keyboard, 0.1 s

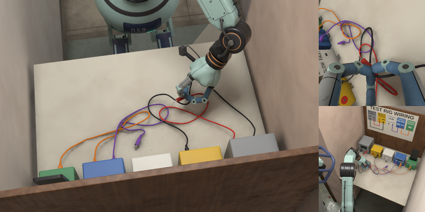R 66 1269 663, -51 81 -29, 73 59 34, 1, tips 0 -7 129, 9 3 133, -9 3 133. Base. Camera 1328, -1 90 45, 100 1 0

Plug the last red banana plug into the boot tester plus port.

> d5 f1 s10 q6 x1
